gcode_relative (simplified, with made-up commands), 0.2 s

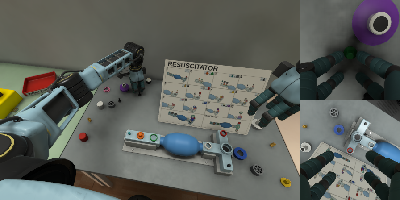R 438 -154 277, 0 0 -100, -69 72 0, 45, tips 19 -31 132, 19 31 131, -19 31 131, -19 -31 131. L 592 322 20, 0 0 -100, 71 71 0, 16, tips 19 16 131, 19 -16 131, -19 -17 131, -19 17 130. Base. Camera 124 32 583, 58 27 -77, 42 -91 0

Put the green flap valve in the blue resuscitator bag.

T1 G91 G1 X0.0 Y0.0 Z0.0 A0.0 B0.0 C0.0 S45.9
T2 G91 G1 X0.3 Y0.2 Z-0.5 A0.0 B0.0 C0.0 S9.3
T2 M100 (thumb) 0.0 -1.8 0.0
T2 M100 (index) 0.0 1.5 0.0
T2 M100 (middle) 0.0 1.2 0.0
T2 M100 (ring) 0.0 -1.2 0.0
